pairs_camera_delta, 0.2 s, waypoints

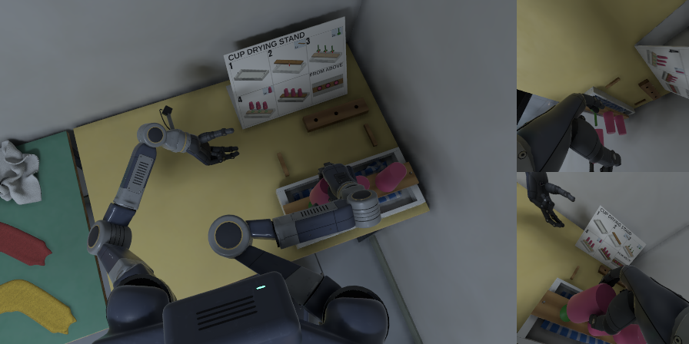R 193 43 1125, 0 31 95, -23 -92 30, 52, tips 16 12 124, 24 79 126, 6 79 125, -10 43 56, -22 41 51. L -78 -90 1203, 99 -17 1, -8 -51 -85, 88, tips 15 5 124, 24 -98 126, 6 -98 125, -10 -40 66, -21 -39 60. Base. Camera 2173, 0 -31 -95

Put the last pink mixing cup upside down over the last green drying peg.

R: position x=+0 y=+0 z=+0 grip=-15 thumb thumb_x=+2 thumb_y=+21 thumb_z=-4 index index_x=-1 index_y=-11 index_z=-1 middle middle_x=+0 middle_y=-11 middle_z=-2 ring ring_x=+0 ring_y=+0 ring_z=+0 little little_x=+1 little_y=-1 little_z=+1 | L: position x=+0 y=+0 z=+0 grip=+1 thumb thumb_x=+0 thumb_y=+0 thumb_z=+0 index index_x=+0 index_y=+0 index_z=+0 middle middle_x=+0 middle_y=+0 middle_z=+0 ring ring_x=+0 ring_y=+0 ring_z=-1 little little_x=+0 little_y=+0 little_z=+0 | base forward=+0 left=+0 turn_left=+0.0
